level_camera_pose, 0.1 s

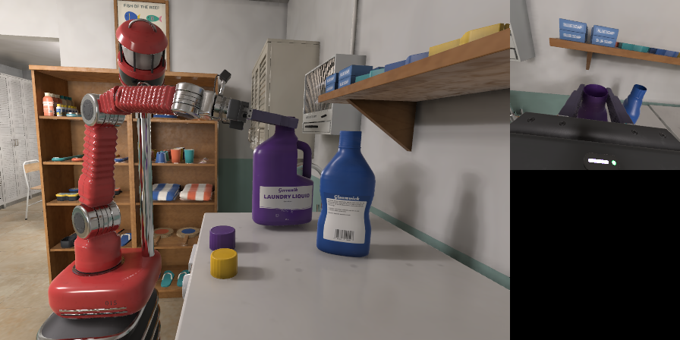R 95 -20 742, 98 18 3, 3 0 -100, 51. Camera 1360, 0 14 99, 100 -3 0
R524495435598518503503500400051

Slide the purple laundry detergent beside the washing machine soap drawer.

R513494436598518505505500400041
